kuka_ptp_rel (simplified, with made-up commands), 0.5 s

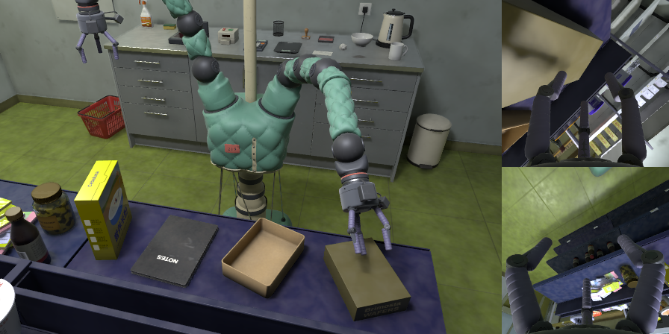R joints 17 -7 9 81 -19 91 -18, 376 -435 322, 0 0 -100, 0 100 0, 102. L joints 13 58 0 43 -40 22 -6, 887 438 108, 77 25 -58, 0 92 40, 67. Torso joints 265. Camera 1507 288 743, -80 -15 -57, -18 98 -1

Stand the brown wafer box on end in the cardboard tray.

R: GRIP(102.0)
L: PTP_REL {A1 0.33, A2 1.11, A3 -0.13, A4 0.44, A5 -6.52, A6 -4.78, A7 -13.17}
